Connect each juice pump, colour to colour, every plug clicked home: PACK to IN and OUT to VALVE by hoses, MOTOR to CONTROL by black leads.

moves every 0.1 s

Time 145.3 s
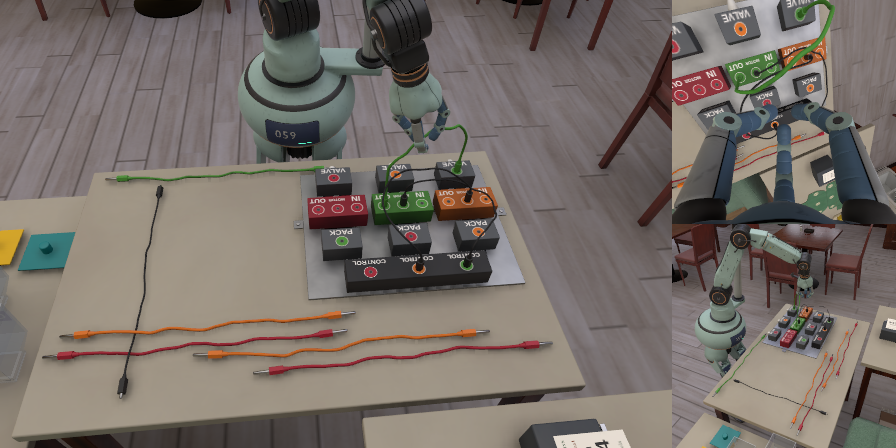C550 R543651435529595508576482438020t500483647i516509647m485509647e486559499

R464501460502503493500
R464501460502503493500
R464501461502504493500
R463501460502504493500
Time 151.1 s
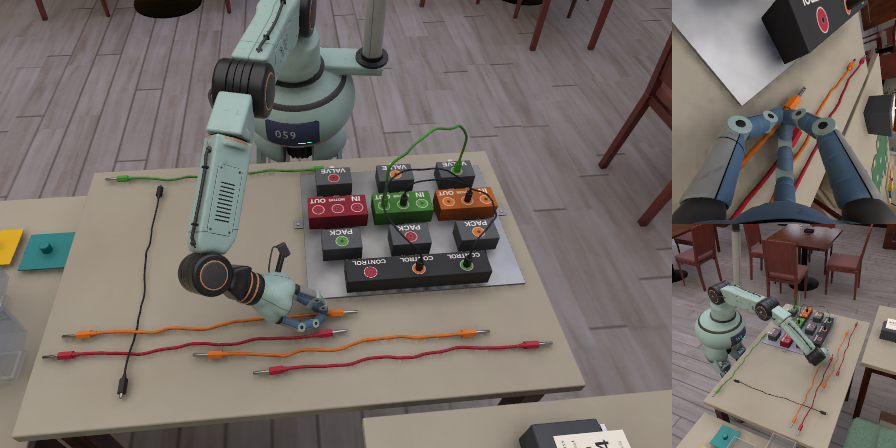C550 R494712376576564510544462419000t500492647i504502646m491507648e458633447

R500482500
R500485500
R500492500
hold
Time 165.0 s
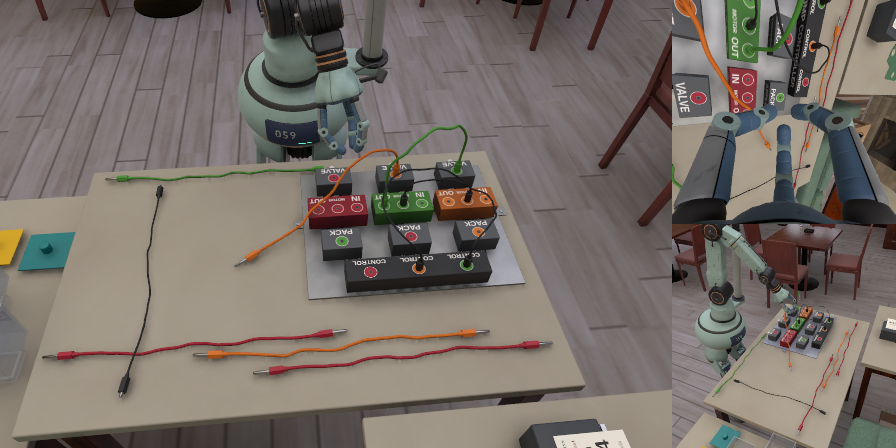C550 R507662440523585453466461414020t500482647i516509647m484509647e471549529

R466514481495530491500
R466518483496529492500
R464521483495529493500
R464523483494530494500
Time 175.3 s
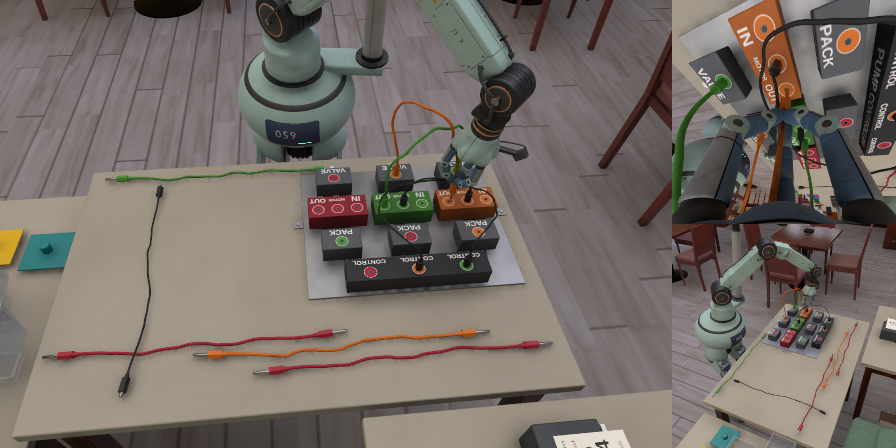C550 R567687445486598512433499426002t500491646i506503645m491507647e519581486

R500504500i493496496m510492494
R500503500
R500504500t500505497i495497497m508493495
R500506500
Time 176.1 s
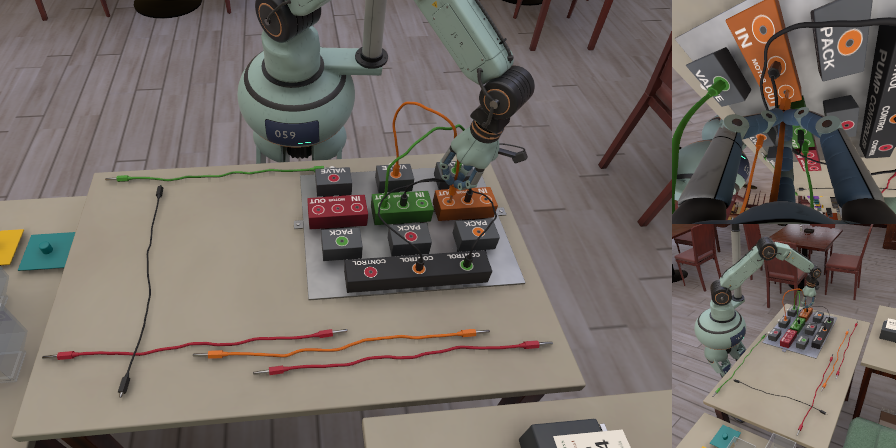C550 R568689445486598512433499426002t500491646i506503645m491507647e520582485

hold
R498507502497500496500
R497506503493500492500t500502499i499499499m505495497
R495507503492500491500t500497500i504502501m499499499
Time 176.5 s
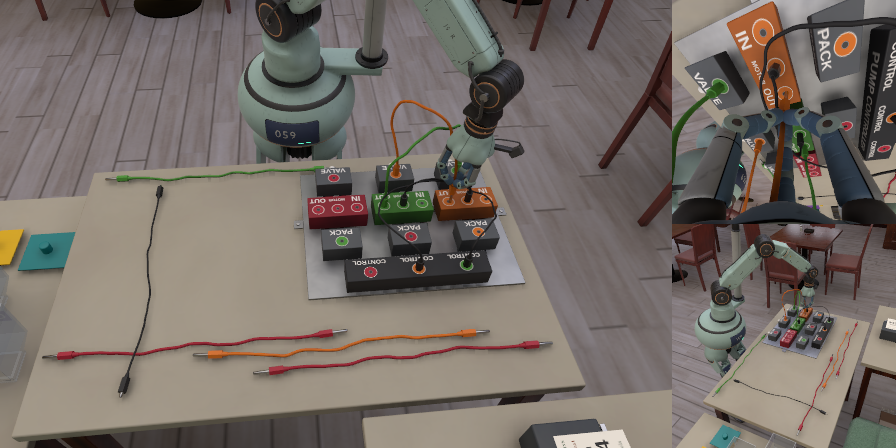C550 R567689446494600505433500426002t500491645i506504645m491507647e517578487

R496508503493500492500t500493501i508504502m495501500
R498508502496500495500t500493502i508505502
R500503500498500498500t500494501m495501500
hold
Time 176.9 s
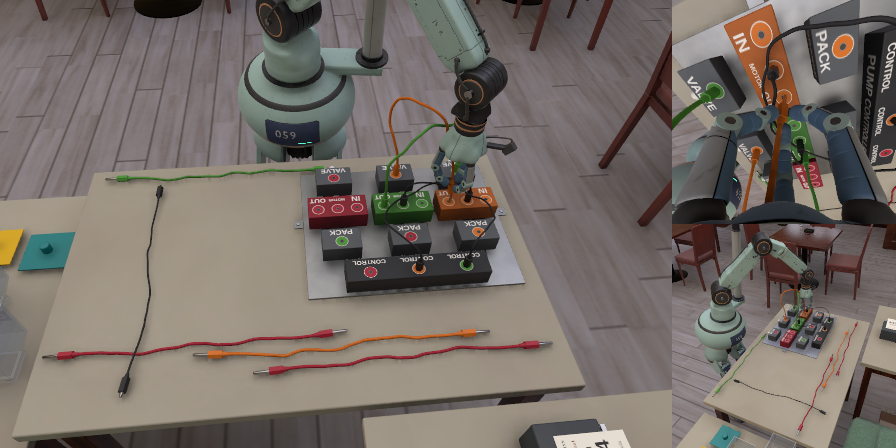C550 R566691446500600500433500426016t500484646i514508647m486508646e514575489

Rt500497500i501500500m499500500
Ri499500500
Rt500499501i499500500
hold
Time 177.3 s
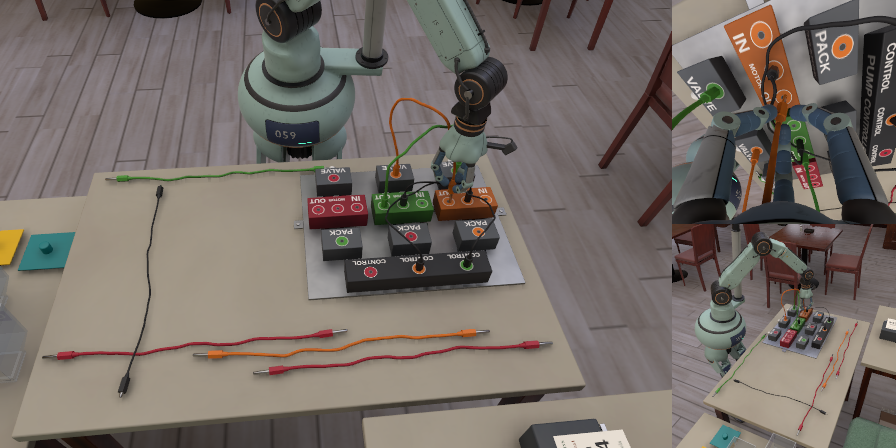C550 R566691446500600500433500426018t500482647i514508647m485508646e514575489

hold
hold
R500498500t500505500i496497500m504498500
R500496501t500506500
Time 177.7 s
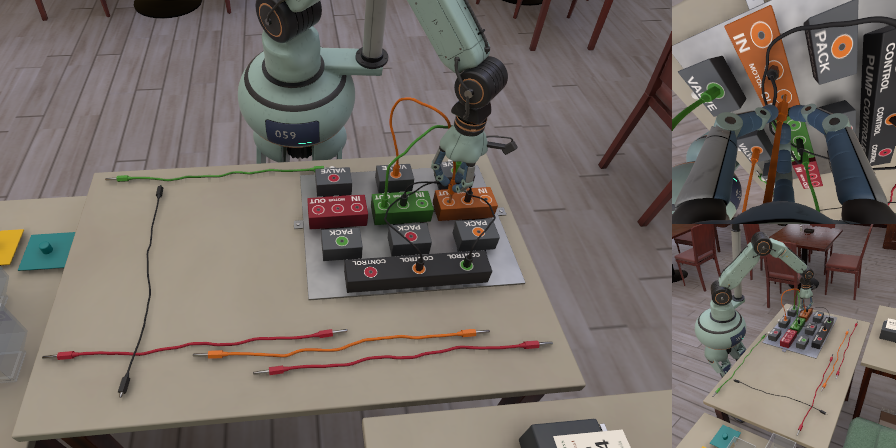C550 R566690446500600500433500426013t500485647i512507647m487507647e514575489

R500496501t500506499i495497499m504498500
R499496501t500506499i495497499m504498500
Rt500506500i496497500m504498500
Rt500501500i499500500m501500500
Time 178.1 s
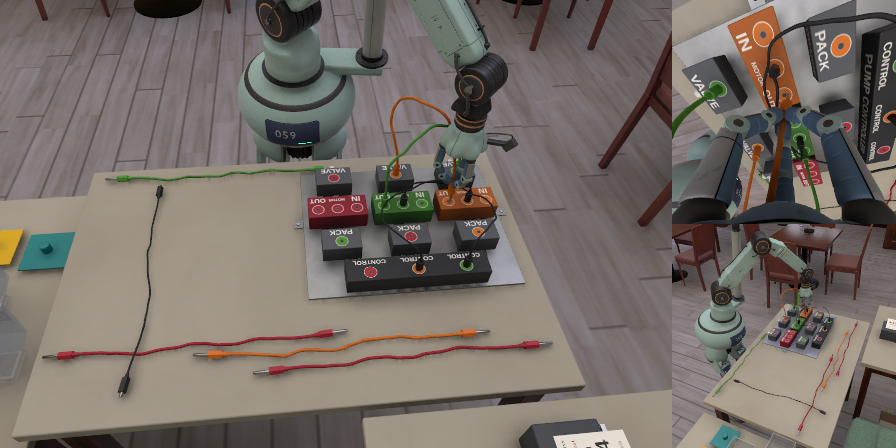C550 R566689446500600500433500426005t500490647i509505647m490506647e513574490

Rt500507496i491495495m509494495
R500500500t500514492i483490489m518489489
R500498500t500518490i478487485m522487485
R500496500
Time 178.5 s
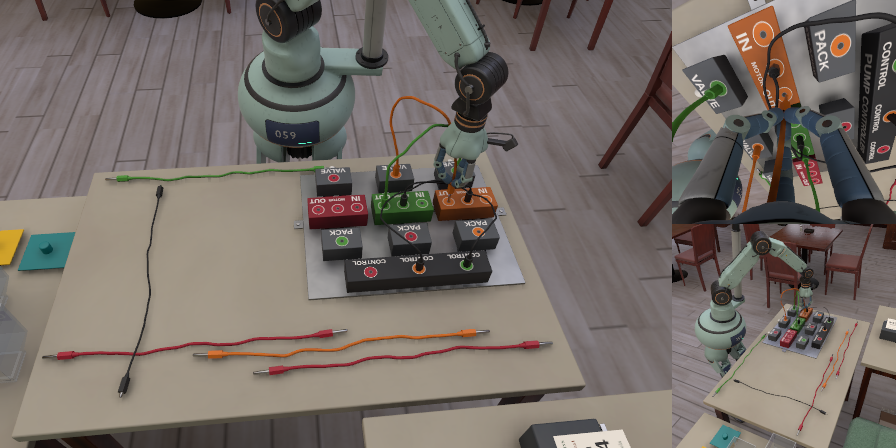C550 R566688446500600500433500426003t500491647i508504647m491505647e513574490

R500494500
R500493500
R500494500
R500497500
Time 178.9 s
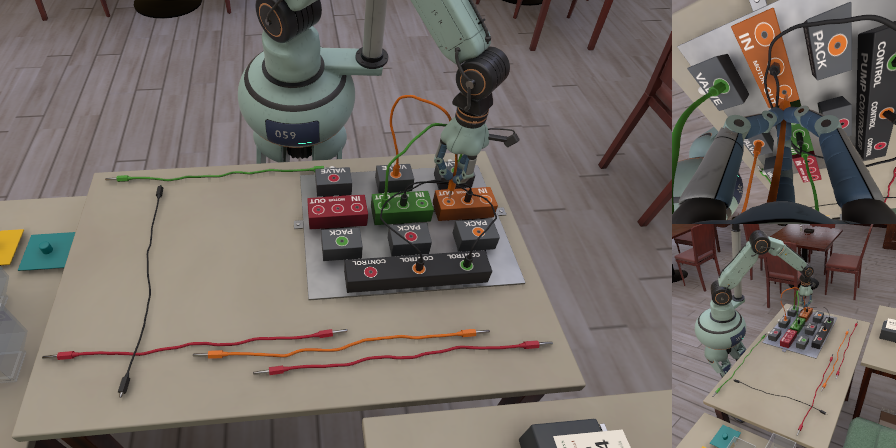C550 R566686446500600500433500426002t500491647i508503646m491506647e512572491

hold
R500499500
hold
hold
R502503498505500501500
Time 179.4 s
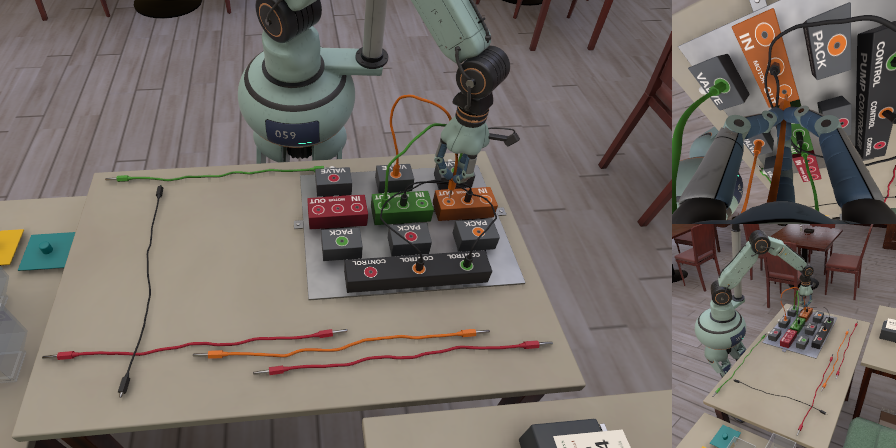C550 R566686446500600500433500426002t500491647i508503646m491506647e512572491

R503505496510500502500
R503506496508500501500
R501505498
R499503500
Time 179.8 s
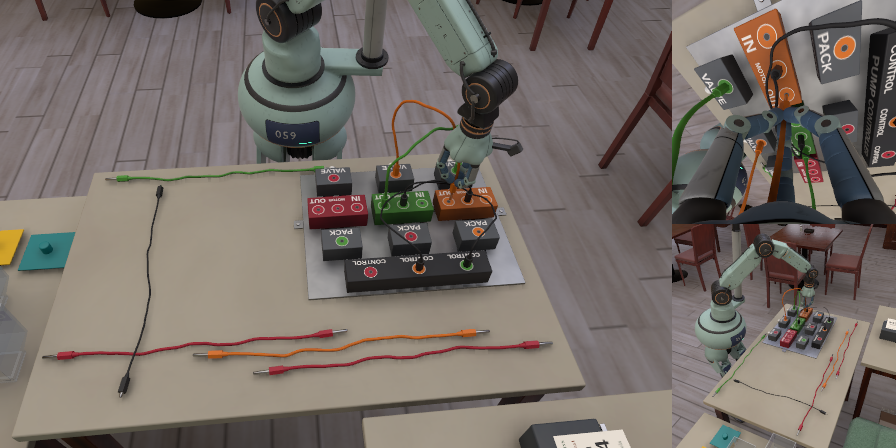C550 R567688445498600510432506426002t500491647i508503646m491506647e515577487

R499502501
R500502500
R500503500
R500503500
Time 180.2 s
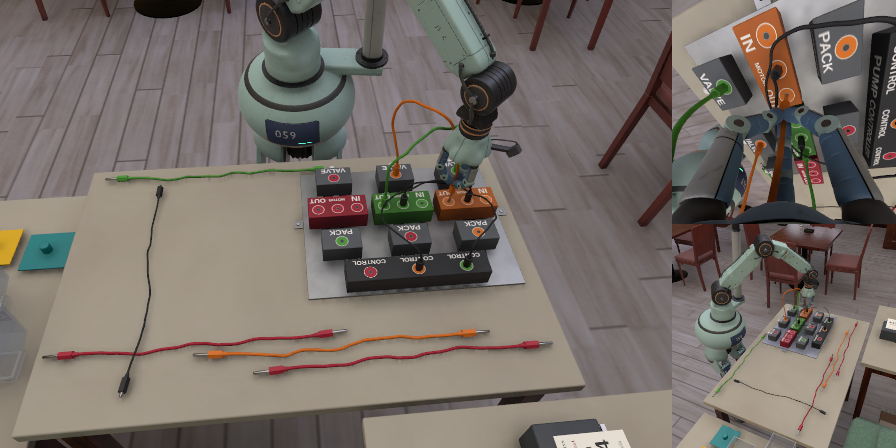C550 R567689445498600510433506426002t500491647i508503646m491506647e515577487

R500502500
R500501500
R500501500
hold
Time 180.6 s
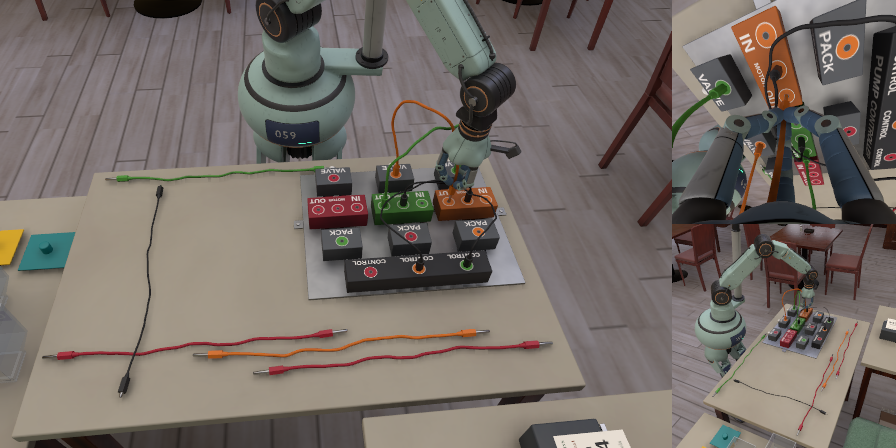C550 R567689445498600510433506426002t500491647i508503646m491506647e515578486

hold
R500502500
R500504500
R500505500
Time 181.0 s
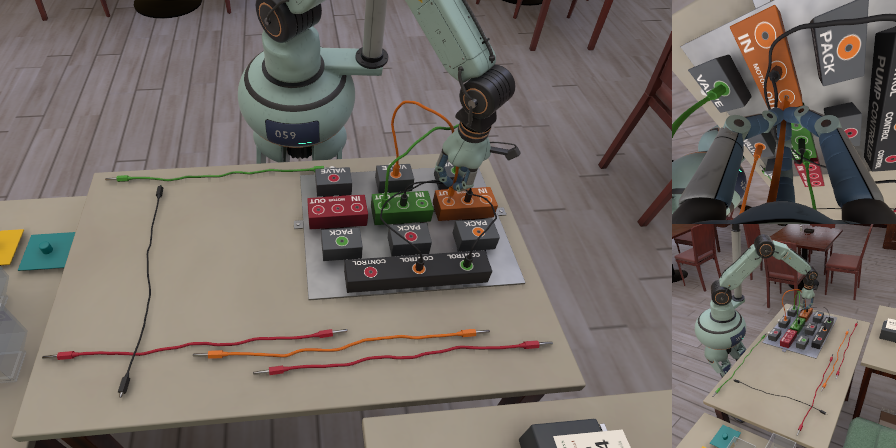C550 R567691445498600510433506426002t500491647i508503646m491506647e515578486

R500505500
hold
hold
hold
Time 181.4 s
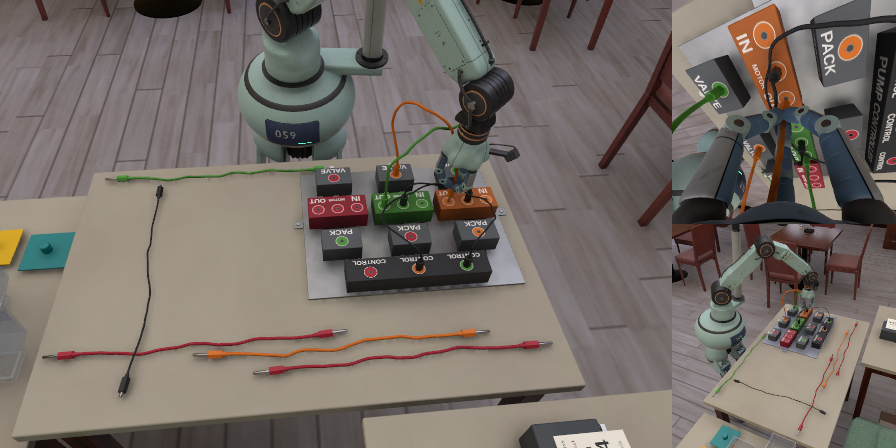C550 R567692445498600510433506426002t500491647i508503646m491506647e516579486

hold
hold
R500500501497500500500
R499499502495500499500t500511493i485493490m516490490
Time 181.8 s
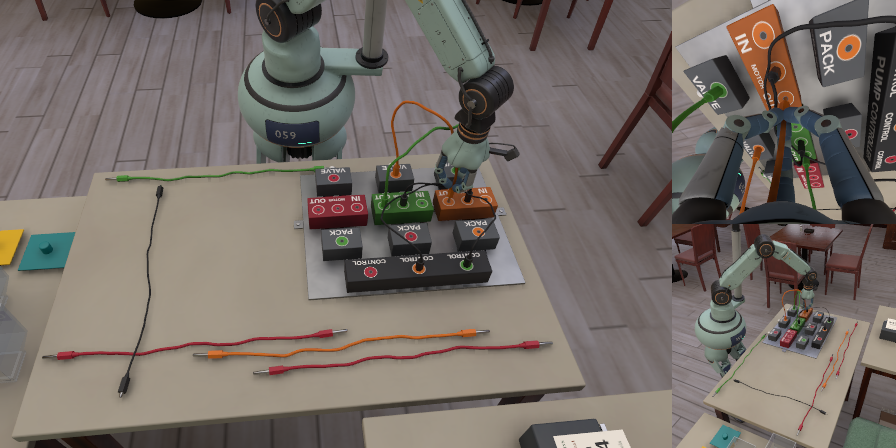C550 R567692446498600507433504426002t500491647i508503646m491506647e516578486

R498501503494500499500t500501497i497500496m504497496
R498503502494500499500t500494500i505505500m496502500
R500503501496500499500t500493500i506506500m495503500
Rt500493501i506506501m494503501
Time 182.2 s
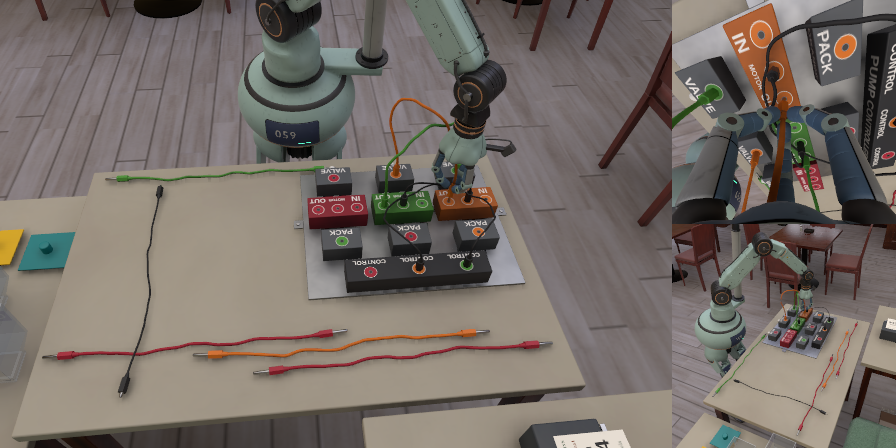C550 R566692446500600500433500426013t500485646i512507646m488507646e515575489

Rt500495501i503502501m497502501
Rm499500500
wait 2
Rt500504500i496497500m505498500
R499500501t500505500
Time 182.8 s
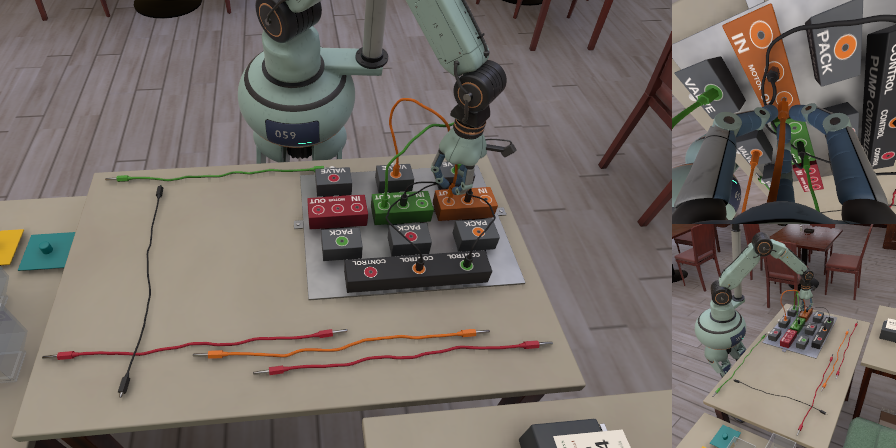C550 R566692446500600500433500426014t500484647i513507647m488507647e515575489

Rt500505500i495497500m505498500
Rt500505500i495497500m505497500
R500501500t500505500i495497500m505497500
R500502500t500501499i498499499m501499499
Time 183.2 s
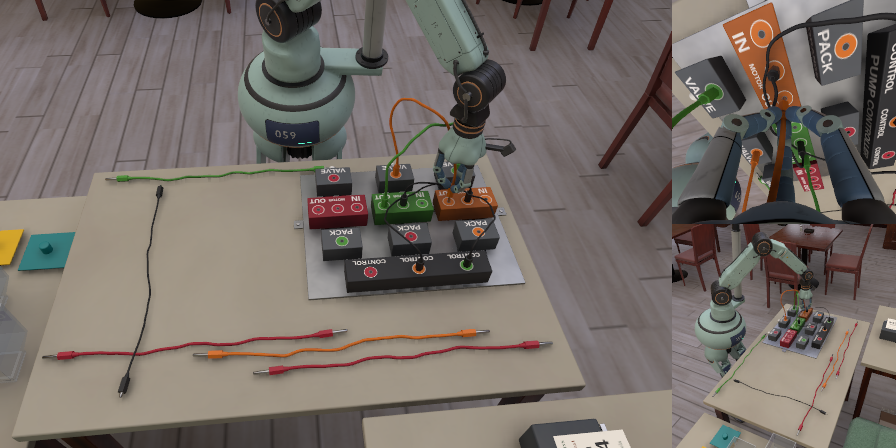C550 R566692446500600500433500426006t500488648i509505648m491505648e514575489

R500506500t500508496i489494494m510494494
R500511500t500510495i488493493m511493493
R500513500t500508497i490494495m509495496
R500513500t500508497i489494495m510494495
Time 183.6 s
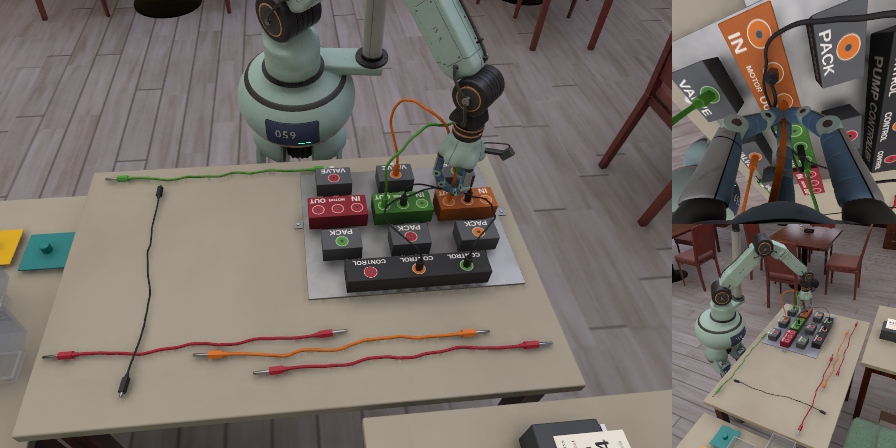C550 R566695446500600500433500426003t500489647i508505647m493505646e515576488

R500515500t500509496i488493493m511493494
R500519500t500510495i487493492m512493493
R500518500t500511495i486492492
R500518501t500512494i485492491m514492492
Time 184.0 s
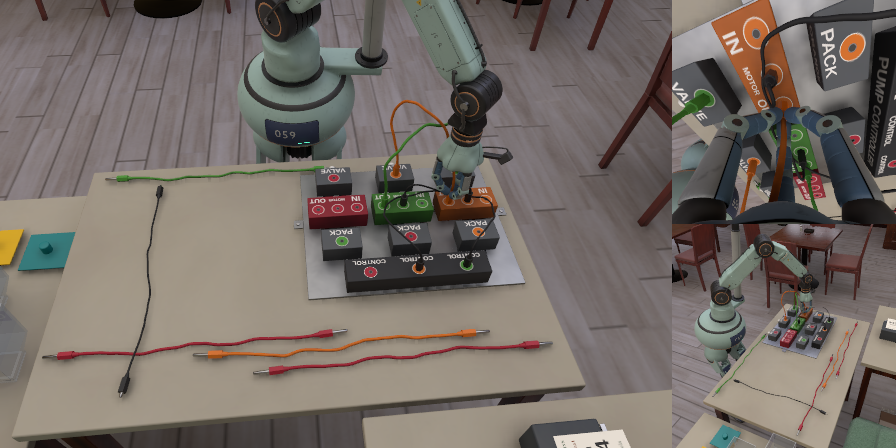C550 R566697446500600499432500426003t500490647i508504647m493504646e516578487

R500518501i484491490m515491491
Rt500514493i483491490m516491491
R500518501i482490489m517490490
Rt500515492i481489488m518490489
hold
R500513501t500510494i487493492m512493492
R500508501t500500498i498499497m501500498
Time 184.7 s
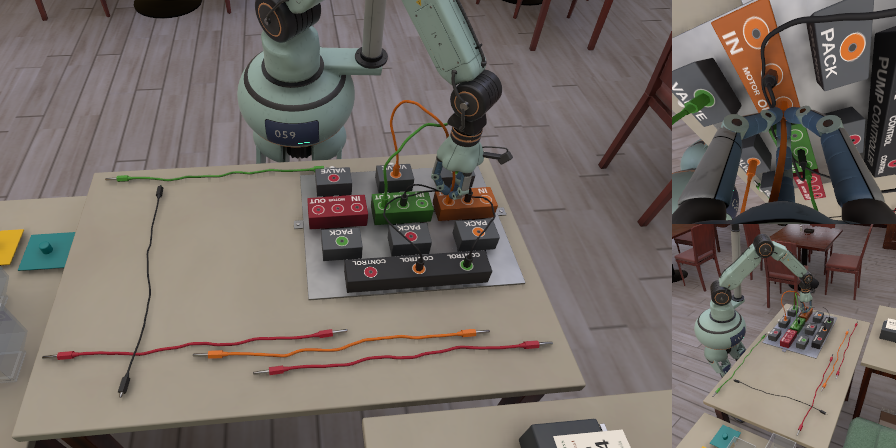C550 R566698446500600499433500426003t500489647i508504646m493504646e516578487

R500503501t500494500i506504500m493504501
R500498501t500493501i507505501m491505502
R500491500t500493501i508505501m491505502
R500484500t500495501i504502501m496502501
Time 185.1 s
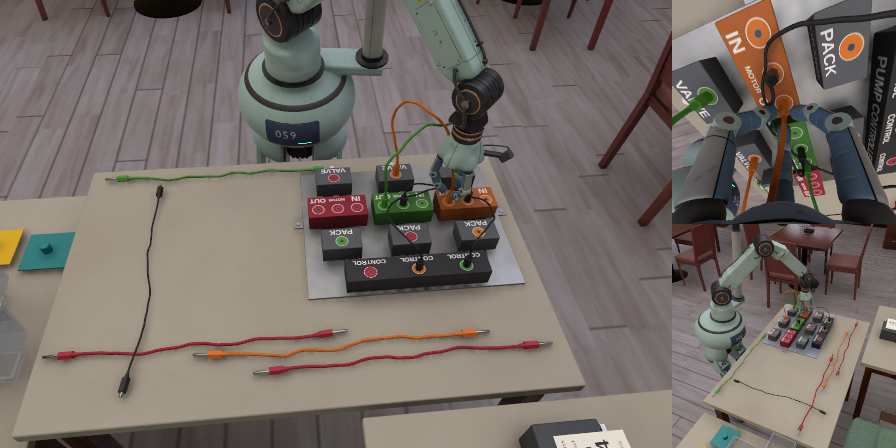C550 R566695446500600500433500426020t500482647i516509646m484509647e516577488

R500477500i501500500m499500500
R501470500t500498500
R500463500t500501500
R500458500
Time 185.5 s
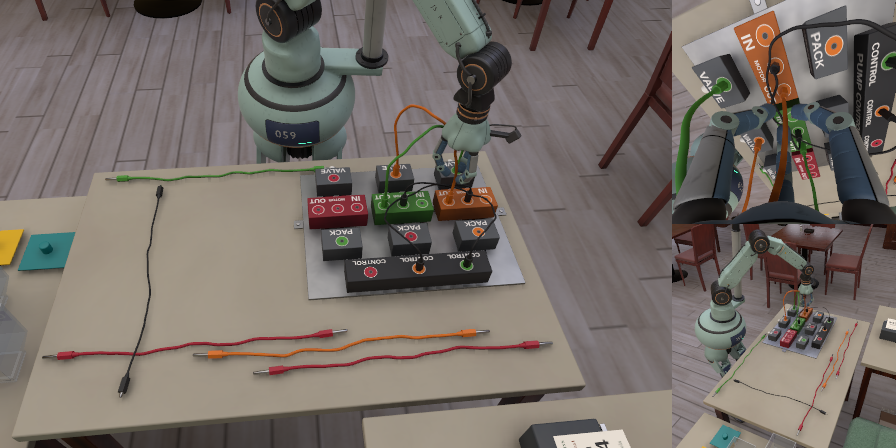C550 R566681446500600500433500426021t500481647i516509647m484509647e512572492

R500455500
R500455500m501500500
R501456500
R501456500
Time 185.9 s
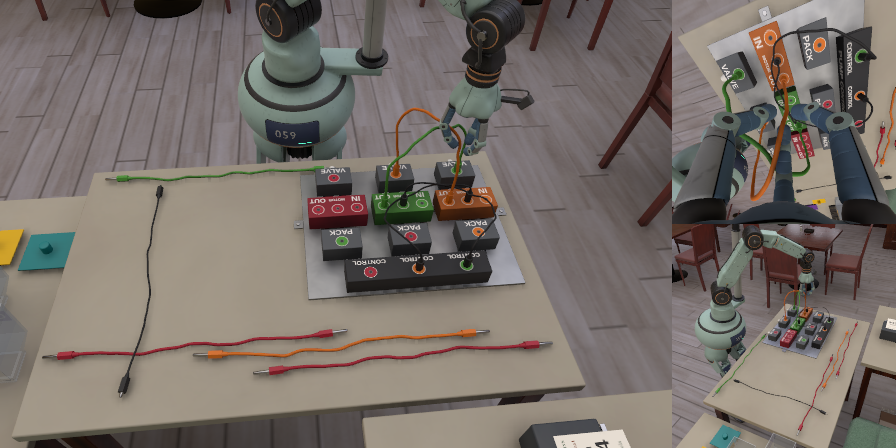C550 R566661446500600500433500426020t500482647i516509647m484509647e506565497

R500457500
R500460500
R500476500
R500493499
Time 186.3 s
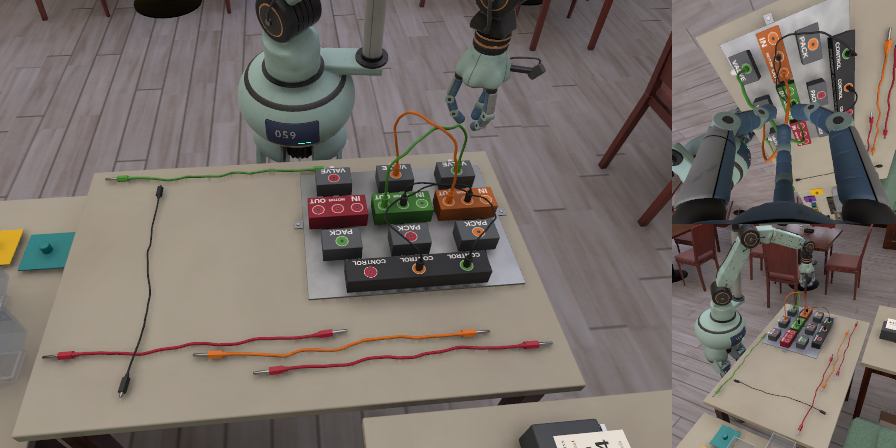C550 R566647446500600500433500426020t500482647i516509647m485509647e503562501

hold
hold
hold
hold
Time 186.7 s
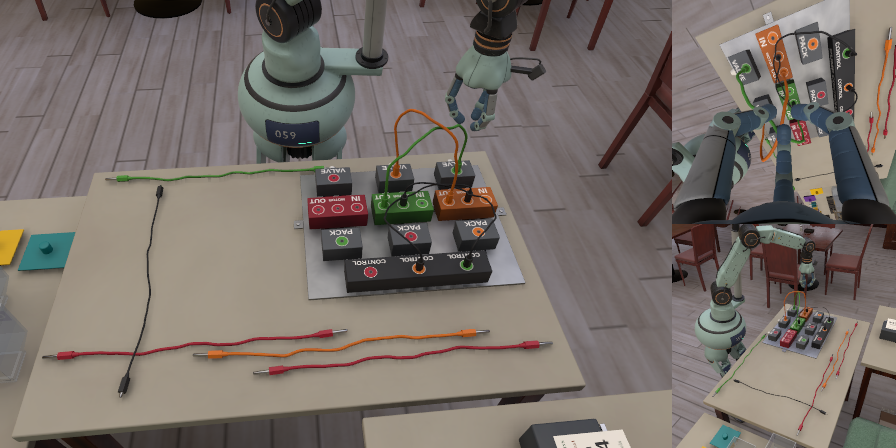C550 R566648446500600500433500426020t500482647i516509647m485509647e503562500

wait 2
B501502500
B502506500
R501500500 B504512500
B507518500
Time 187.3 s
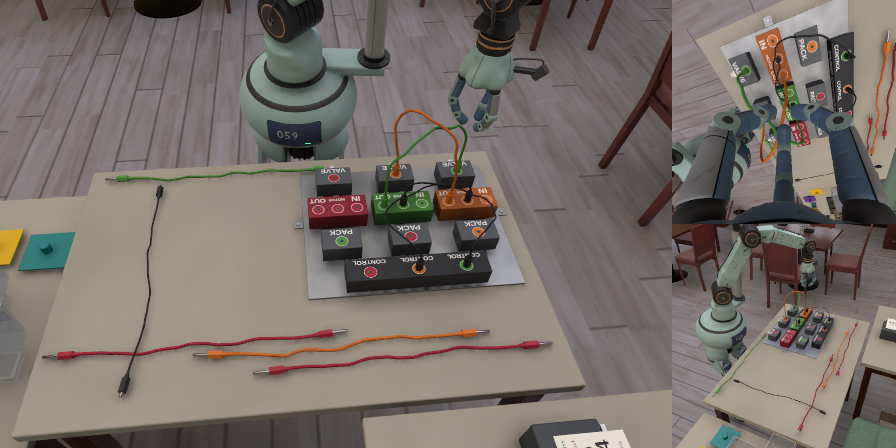C550 R568647445500600500433500426020t500482647i516509647m485509647e505562500

B509523500
B510527499
B511531499
B512533500
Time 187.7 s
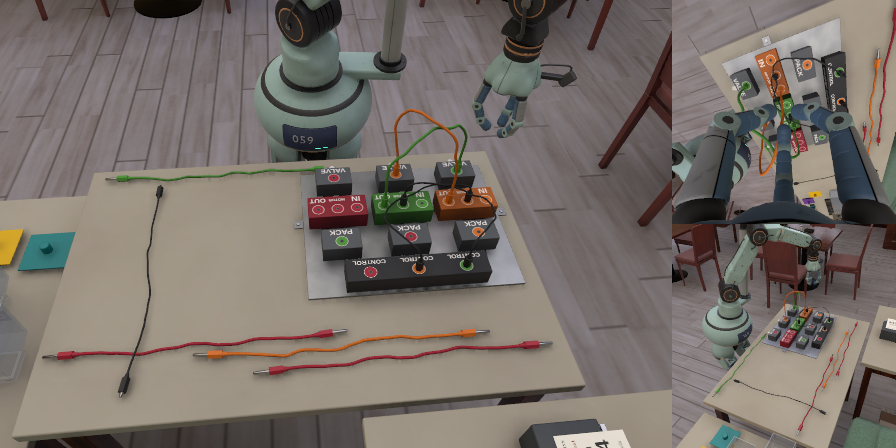C550 R578647441500600500433500426020t500482647i516509647m485509647e517562495

B512535500
B512535500
B512534500
B512533499
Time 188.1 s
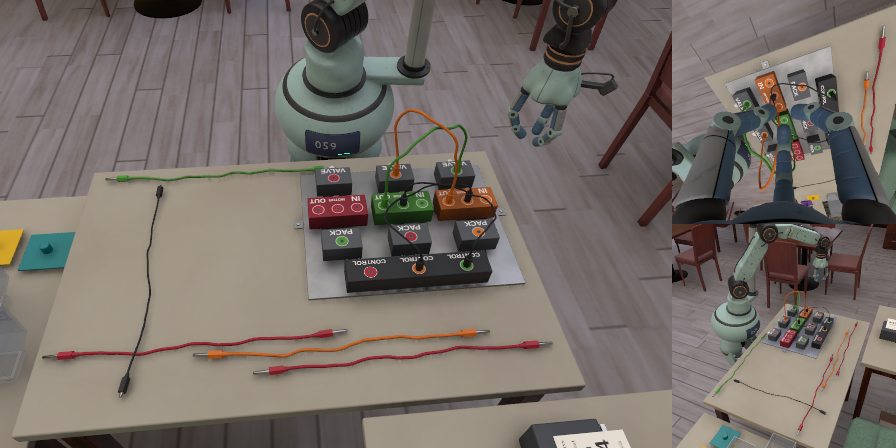C550 R595648435500600500433500426020t500482647i516509647m485509647e532562489

B511530499
B510526500
B508522500
B506517500
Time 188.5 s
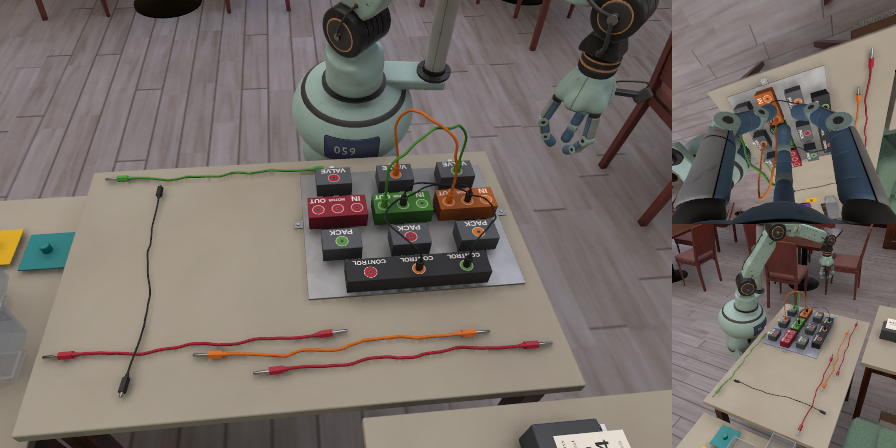C550 R607648430500600500432500426020t500482647i516509647m485509647e544562484

B504511500
B502505500
hold
hold
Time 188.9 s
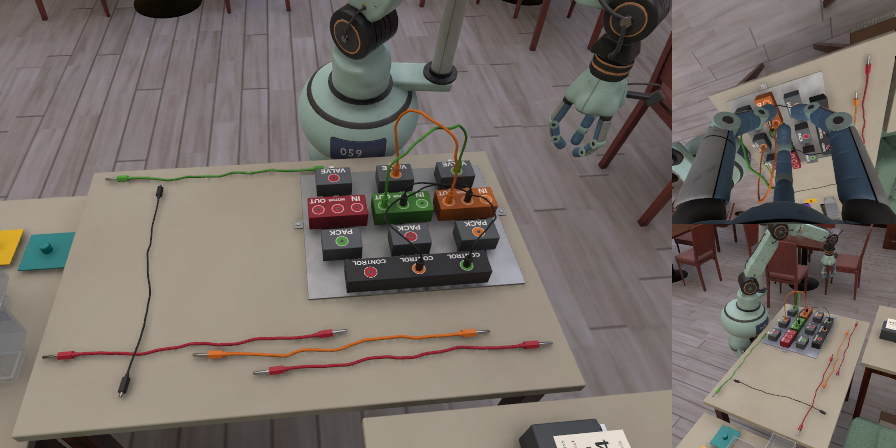C550 R610648428500600500432500426020t500482647i516509647m485509647e547562483

hold
hold
R485503494499500500500
R468506488497501500500
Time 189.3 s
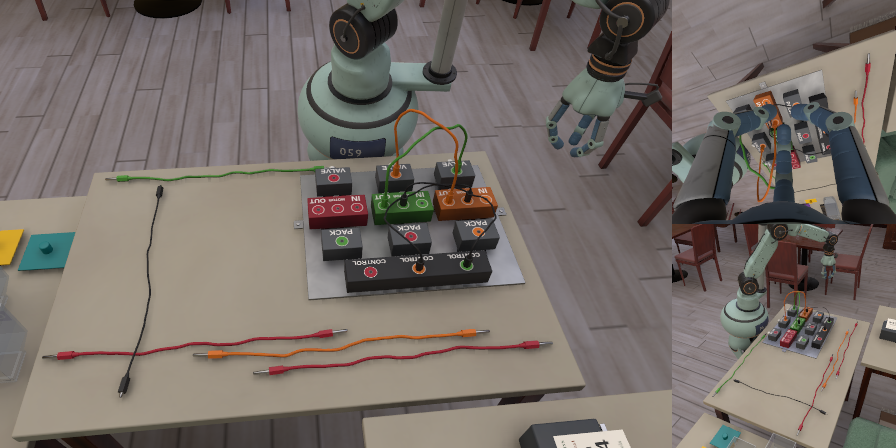C550 R607648428500600499432499426020t500482647i516509647m485509647e545562483

R457508485496501499500
R453509483495501499500
R452509482494502499500
R452509482494502499500
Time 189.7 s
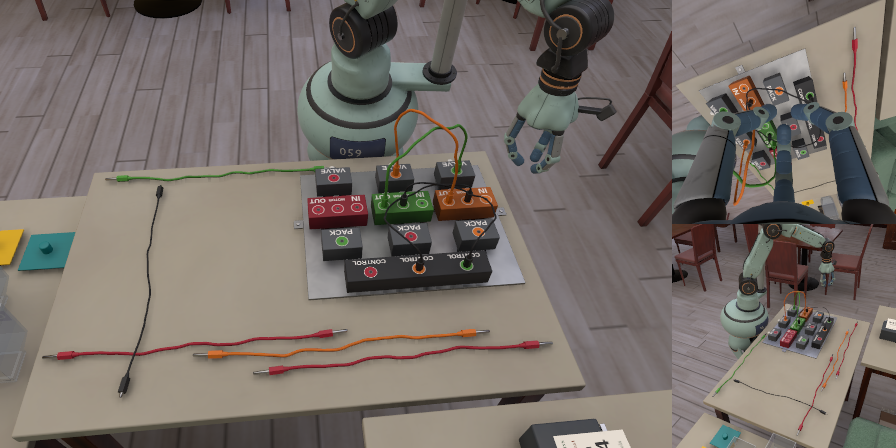C550 R588652420502600492431496428020t500482647i516509647m485509647e535558486

R452509483494502499500
R451510483493502500500
R452510482493502500500
R452509482494502500500
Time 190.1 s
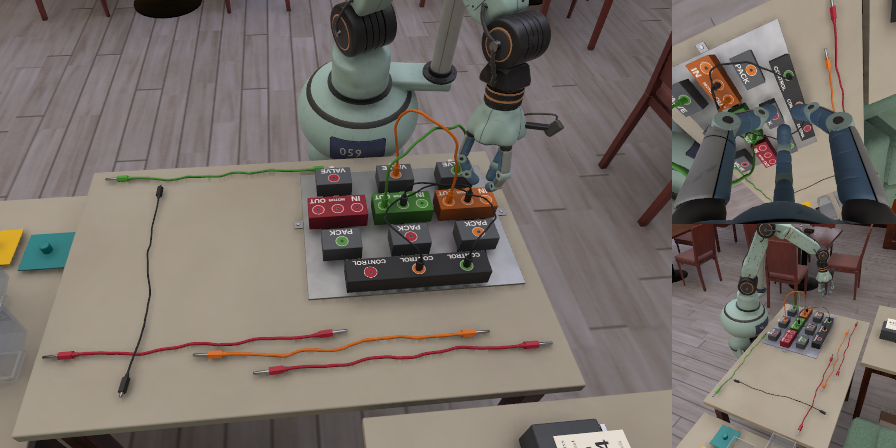C550 R566656412503598483429490431020t500482647i516509647m485509647e527555489

R452509482494501499500
R451510482494501499500
R451510482494502500500
R452510483494502500500
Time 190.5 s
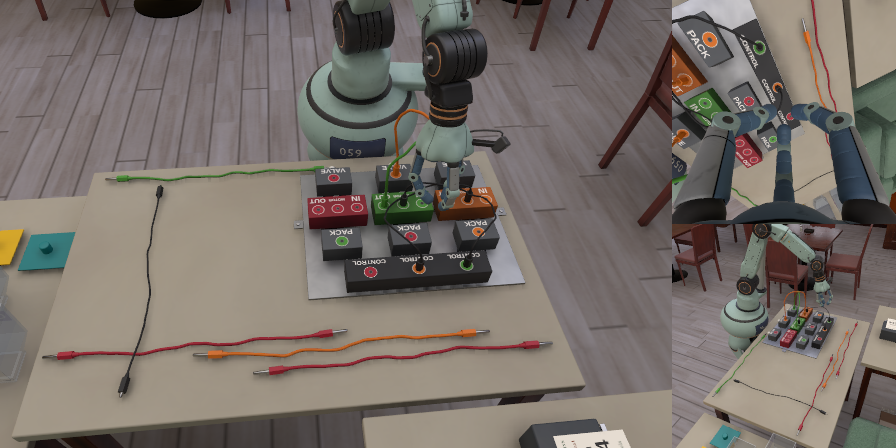C550 R545661403504596474427485433020t500482647i516509647m485509647e521554490

R452510483494502500500
R452509482494502500500
R452510482494502500500
R452510482493502499500
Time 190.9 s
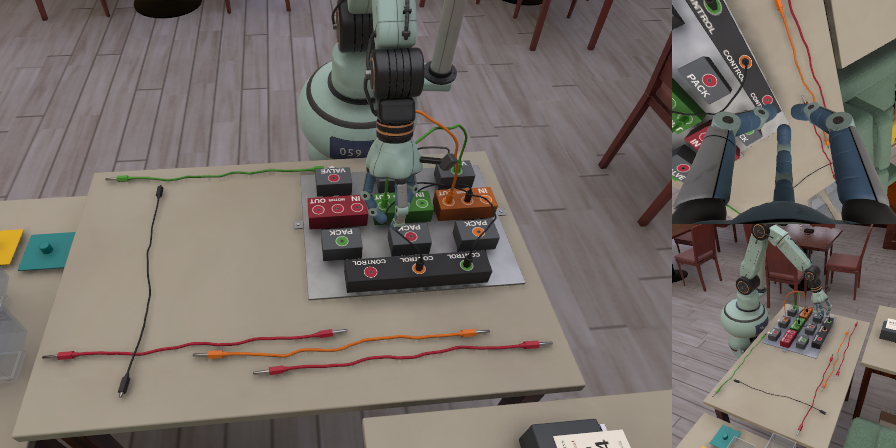C550 R524665395505594466425481437020t500482647i516509647m485509647e517555486

R451510482493502499500
R451510483494502500500
R451510482494502500500
R452511482494501500500
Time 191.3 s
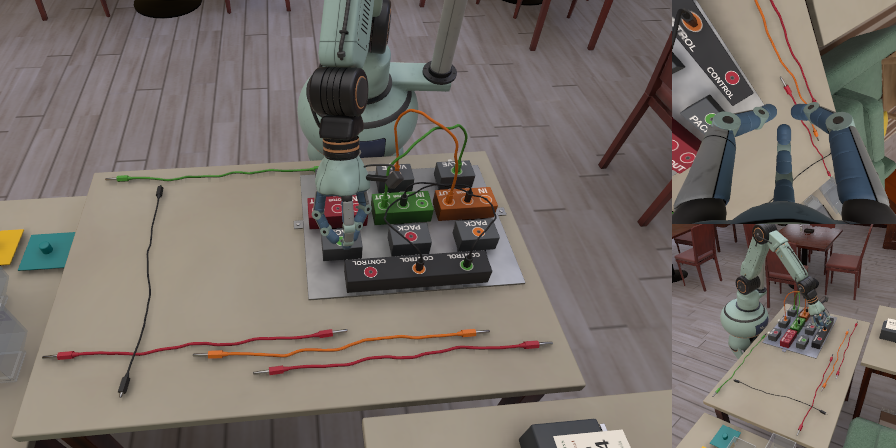C550 R506669388505591458423477441020t500482647i516509647m485509647e511558480

R452511483494501500500
R452512483493502499500
R452513483493502499500
R452515482494502500500
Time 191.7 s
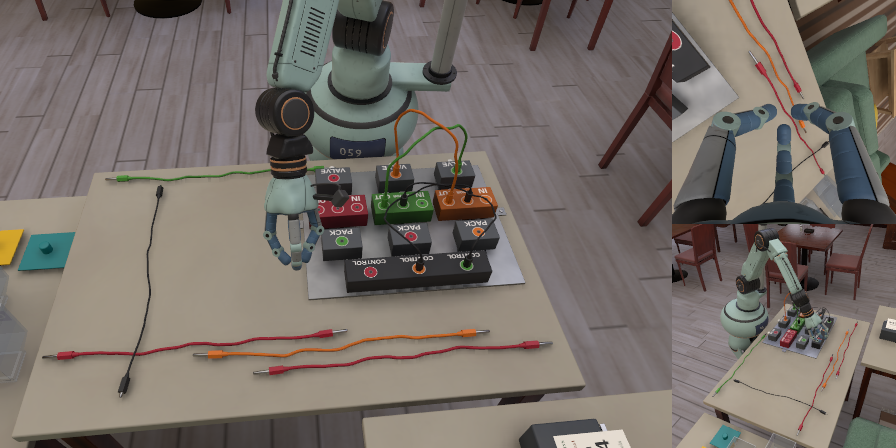C550 R484673380506586450421473445020t500482647i516509647m485509647e501564472

R453516482494502500500
R454517483494501500500
R454518483493501499500
R454518483493502499500
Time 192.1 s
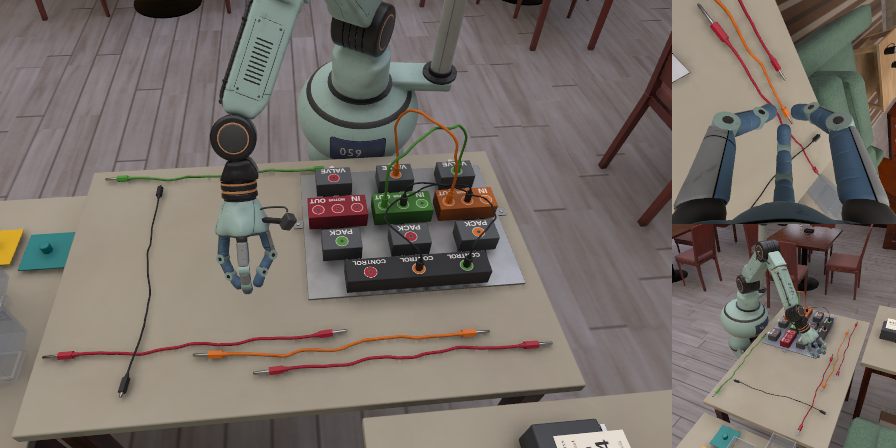C550 R461682370506581441419469450020t500482647i516509647m485509647e490574463

R454518483494502499500
R455517483494502500500
R455518483493502500500
R454518482493502499500
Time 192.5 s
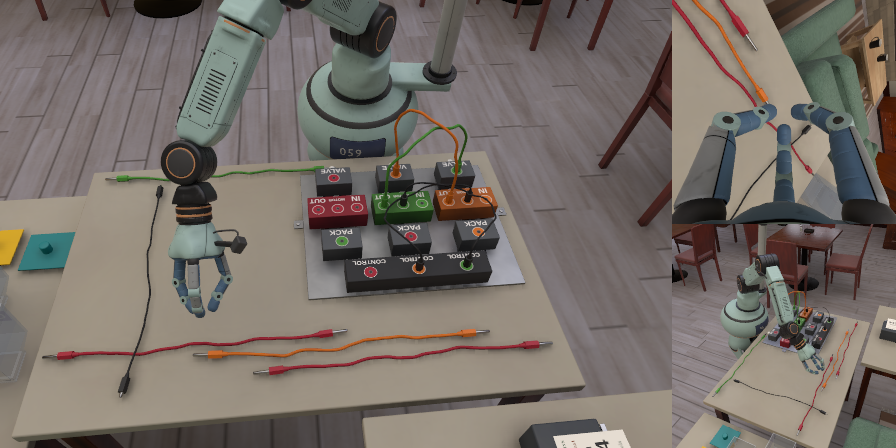C550 R441689363505575434418466455020t500482647i516509647m485509647e477587457

R453518482494502499500
R454518483494501500500
R455518483493501500500
R457519483493502499500
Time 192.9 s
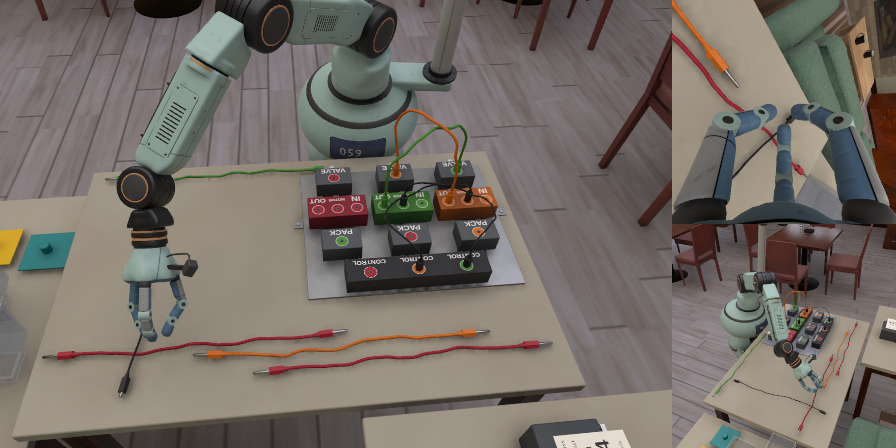C550 R420697355505569427416463460020t500482647i516509647m485509647e464605453

R464520486495502499500
R473521489496501500500
R485518493
R494515497
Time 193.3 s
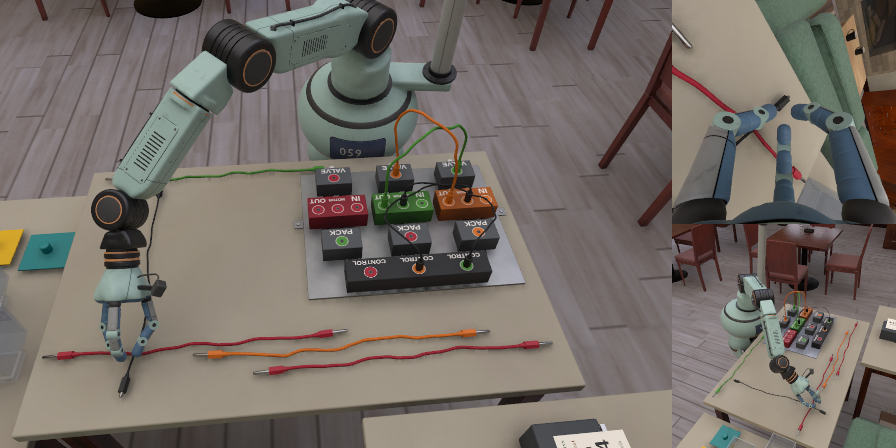C550 R408706350504565424415462463020t500482647i516509647m485509647e457622452

R499509499
hold
hold
R501506495500504500500
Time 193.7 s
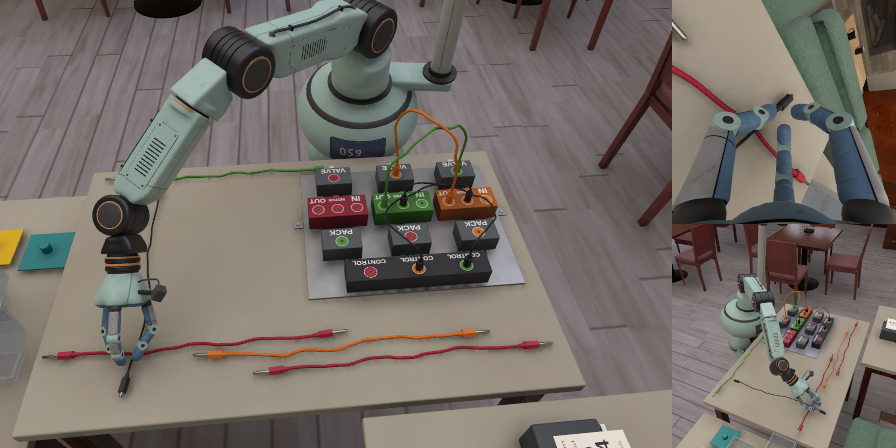C550 R408708349504564424415462463020t500482647i516509647m485509647e456624452

R500512491500507500500
R501514492500506500500
R500512495500504500500
R500509497500502500500
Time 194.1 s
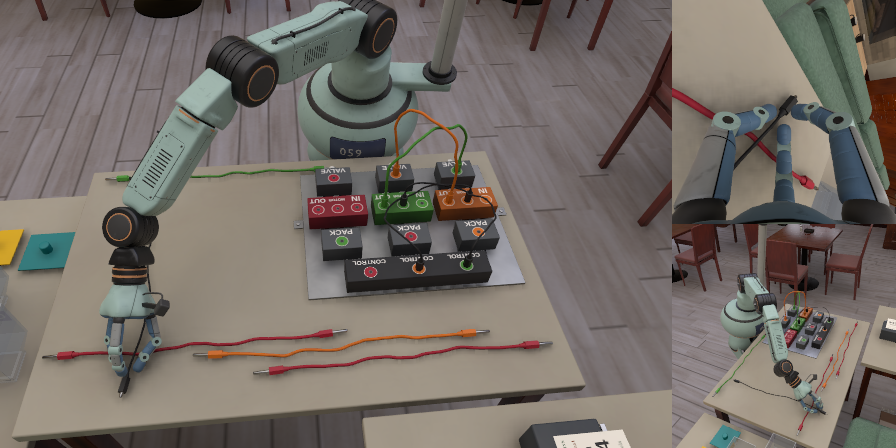C550 R408713346498564424412462470020t500482647i516509647m485509647e458628450

R500507499500501500500
R500505500
hold
hold
Rt500504501i496498500m505497500
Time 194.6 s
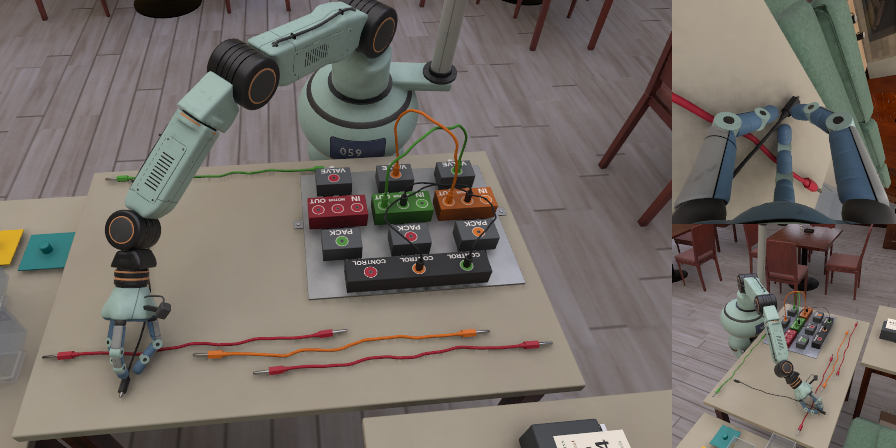C550 R408714346497564423412462471018t500484646i516509647m485509647e458629449

R499503501
R499504501t500504501i496498500m505496500
R499504500t500504501i496498500m505496500
Rt500504501i496498500m505496500
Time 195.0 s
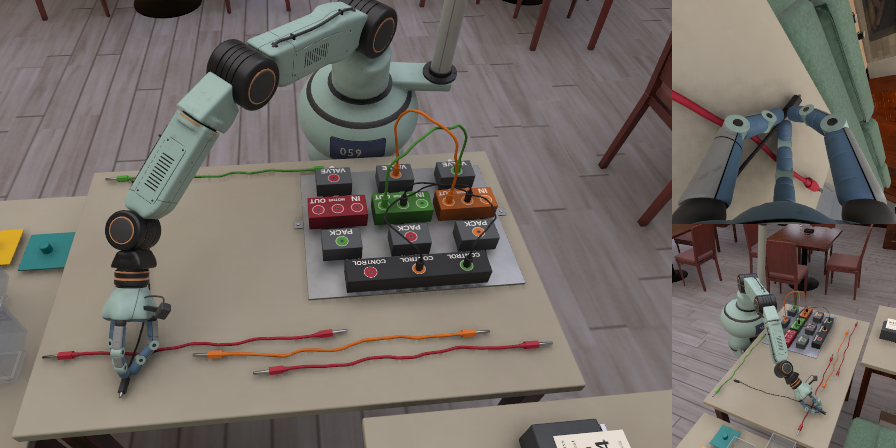C550 R408715346497564423412462471005t500492647i511506647m491506648e458629449

Rt500504500i495497500m505496499
Rt500506500i499500500m506495499
Rt500502499i498499499m504496498
R500499500t500509496i491494495m512491493
